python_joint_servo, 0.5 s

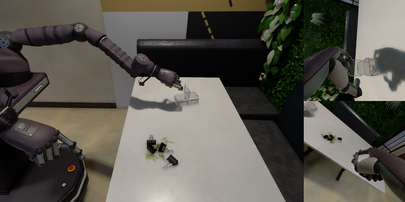R joints 17 8 -15 125 -132 -9 96, 539 -400 217, 0 0 -100, 100 0 0, 0, tips 35 89 106, 29 118 141, 6 32 67, -9 29 61, -21 30 56. L joints 17 75 23 59 -151 16 58, 916 185 91, 54 41 -74, -72 67 -16, 28, tips 14 -11 122, 15 -73 123, 7 -35 79, -9 -32 70, -22 -32 62. Torso joints 521. Camera 827 -711 634, -4 82 -57, 100 4 -1
right.servo_j([0.302, 0.143, -0.265, 2.176, -2.302, -0.164, 1.684])
right.gripper.move(0.000)
right.move_thumb(0.035, 0.089, 0.106)
right.move_index(0.029, 0.118, 0.141)
right.move_middle(0.006, 0.032, 0.067)
right.move_ring(-0.009, 0.029, 0.061)
right.move_little(-0.021, 0.030, 0.056)
left.servo_j([0.290, 1.305, 0.410, 1.035, -2.630, 0.277, 1.011])
left.gripper.move(0.028)
left.move_thumb(0.014, -0.011, 0.122)
left.move_index(0.015, -0.073, 0.123)
left.move_middle(0.007, -0.035, 0.079)
left.move_ring(-0.009, -0.032, 0.070)
left.move_little(-0.022, -0.032, 0.062)
torso.move(0.521)

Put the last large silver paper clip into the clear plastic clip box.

right.servo_j([0.295, 0.143, -0.272, 2.173, -2.311, -0.166, 1.694])
right.move_thumb(0.035, 0.089, 0.105)
right.move_middle(0.006, 0.031, 0.067)
right.move_little(-0.021, 0.030, 0.057)
left.servo_j([0.092, 0.919, 0.036, 1.404, -2.058, 0.022, 0.946])
left.gripper.move(0.029)
left.move_thumb(0.015, -0.010, 0.122)
torso.move(0.520)
